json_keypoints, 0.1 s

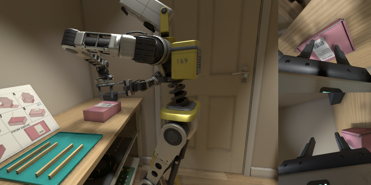R 435 -90 973, 99 -9 -12, -12 -3 -99, 60. L 429 61 942, 0 0 -100, 56 83 0, 60. Base. Camera -211 703 1141, 50 -84 -20, -86 -50 -6
{"right": {"points": [316.5, -79.3, 987.3, 440.1, -88.7, 1012.9, 430.3, -90.9, 933.1]}, "left": {"points": [429.3, 61.4, 1062.4, 451.5, 94.3, 942.3, 407.0, 27.9, 942.5]}, "base": [0.0, 0.0, 0.000]}

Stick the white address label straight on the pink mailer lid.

{"right": {"points": [317.7, -79.2, 995.1, 441.3, -88.6, 1020.8, 431.6, -90.8, 941.1]}, "left": {"points": [419.3, 99.1, 1085.5, 441.1, 132.3, 965.4, 396.5, 65.9, 965.6]}, "base": [-0.1, -0.1, 0.000]}
